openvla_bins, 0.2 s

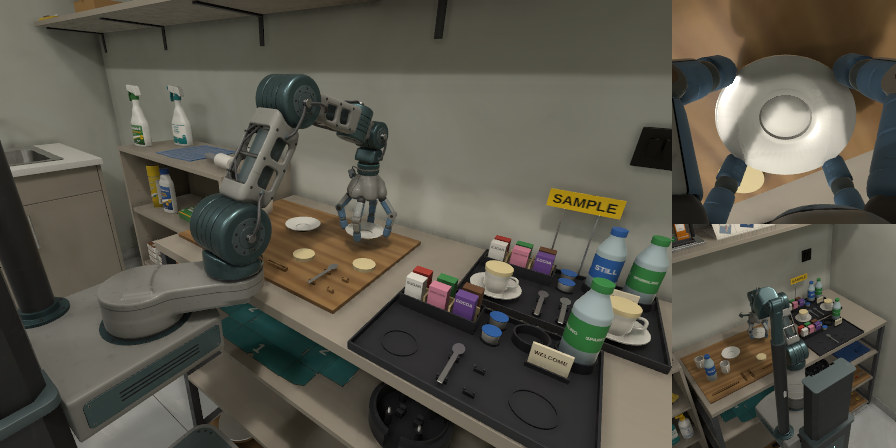R 82 10 986, -3 92 39, 93 17 -34, 105, tips 0 -60 157, 62 0 158, 0 64 158, -62 0 158. Base. Camera 1319, 3 -92 -39

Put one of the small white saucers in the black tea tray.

131 128 95 129 118 124 143 128 128 128 128 128 128 128 128 128 128 128 128 128 128 128
